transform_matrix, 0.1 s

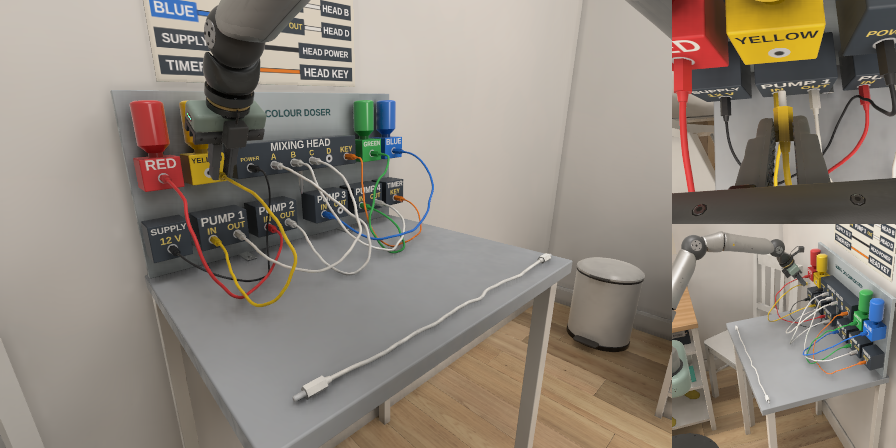R 735 206 210, 54 0 -84, 0 -100 0, 13. Camera 127 422 287, 76 -58 -28, -61 -79 -4
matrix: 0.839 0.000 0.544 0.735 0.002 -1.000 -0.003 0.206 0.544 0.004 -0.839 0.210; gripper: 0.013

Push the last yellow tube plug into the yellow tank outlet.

matrix: 0.834 0.008 0.551 0.750 0.009 -1.000 0.001 0.205 0.551 0.004 -0.834 0.209; gripper: 0.000
